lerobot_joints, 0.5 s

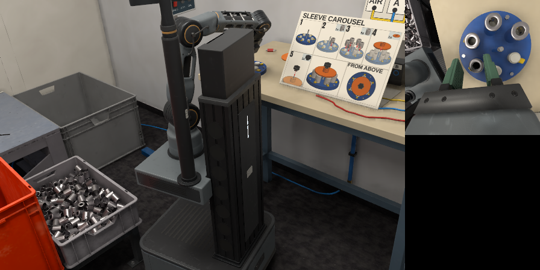R joints 117 4 98 33 86 -105, -19 -381 944, 53 -14 -83, -28 -96 -1, 41. Torso joints 266. Base. Camera -794 1131 1543, 49 -72 -50, -85 -51 -9
{"j1.pos": 116.8, "j2.pos": 4.4, "j3.pos": 98.3, "j4.pos": 32.8, "j5.pos": 85.8, "j6.pos": -105.2, "grip.pos": 43, "t1.pos": 266.0, "forward.pos": 0.0, "left.pos": 0.0, "turn_left.pos": 0.0}

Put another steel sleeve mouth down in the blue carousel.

{"j1.pos": 100.7, "j2.pos": -0.3, "j3.pos": 99.9, "j4.pos": 34.7, "j5.pos": 86.7, "j6.pos": -91.2, "grip.pos": 43, "t1.pos": 266.0, "forward.pos": 0.0, "left.pos": 0.0, "turn_left.pos": 0.0}
